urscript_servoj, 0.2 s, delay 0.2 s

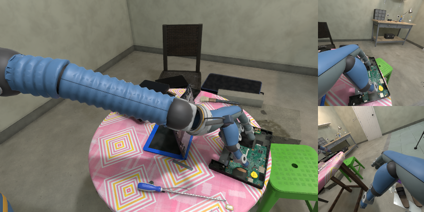R joints 114 35 -5 133 -33 75 45, 556 -321 596, 50 66 -57, 78 -62 -4, 154, tips 26 -17 196, 37 167 199, 7 168 200, -22 168 194. L joints 109 -24 0 42 -43 -26 115, 1029 -56 769, 43 -40 -81, -71 -70 -4, 60, tips 27 -16 198, 26 -135 200, 11 -70 120, -19 -64 107. Torso joints 19. Camera 659 -382 1298, 19 76 -62, 95 -30 -7
servoj([1.9915, 0.6190, -0.0814, 2.3279, -0.5835, 1.3050, 0.7934]) # right
rq_move(0) # right
set_thumb([0.026, -0.017, 0.196]) # right
set_index([0.037, 0.167, 0.199]) # right
set_middle([0.007, 0.168, 0.200]) # right
set_ring([-0.022, 0.168, 0.194]) # right
servoj([1.9103, -0.4184, -0.0020, 0.7358, -0.7557, -0.4601, 2.0060]) # left
rq_move(156) # left
set_thumb([0.027, -0.016, 0.198]) # left
set_index([0.026, -0.135, 0.200]) # left
set_middle([0.011, -0.070, 0.120]) # left
set_ring([-0.019, -0.064, 0.107]) # left
set_torso([0.019])

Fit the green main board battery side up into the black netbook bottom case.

servoj([1.9904, 0.6184, -0.0803, 2.3273, -0.5813, 1.3051, 0.7926]) # right
servoj([2.0763, -0.4464, 0.1665, 0.9768, -1.3225, -0.5741, 2.5691]) # left
rq_move(157) # left
set_index([0.026, -0.133, 0.200]) # left
